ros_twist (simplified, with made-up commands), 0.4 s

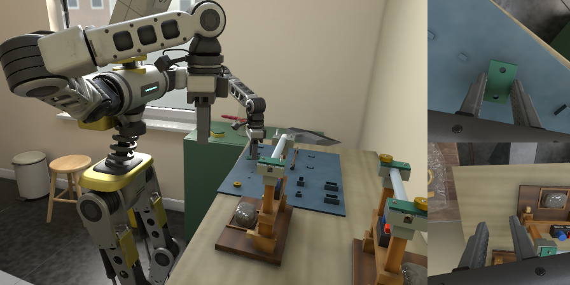R 403 -329 342, 0 0 -100, -20 98 0, 29. L 409 287 58, 0 1 -100, -37 93 0, 32. Base. Camera 583 -865 532, -27 90 -34, 96 29 2

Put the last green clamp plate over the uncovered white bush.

right_twist: {linear: {x: 0.000, y: 0.000, z: 0.000}, angular: {x: 0.00, y: 0.00, z: 0.00}}
right_gripper: {position: 0.029}
left_twist: {linear: {x: 0.047, y: -0.108, z: 0.118}, angular: {x: 0.00, y: -0.01, z: -0.16}}
left_gripper: {position: 0.000}
cmd_vel: {linear: {x: 0.000, y: 0.000}, angular: {z: 0.000}}
